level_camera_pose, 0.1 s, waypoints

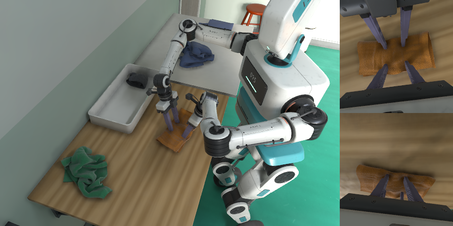R 49 989 915, 25 96 -15, 50 0 87, 53. L 118 988 872, -27 95 15, 50 0 86, 62. Base. Camera 1788, 2 70 71, 100 -3 0
R512747479525596485550500587053 L529747468473595515550500586062 B500500500

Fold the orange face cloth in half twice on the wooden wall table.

R513749480525596485550500586043 L530749469475596515550500586052
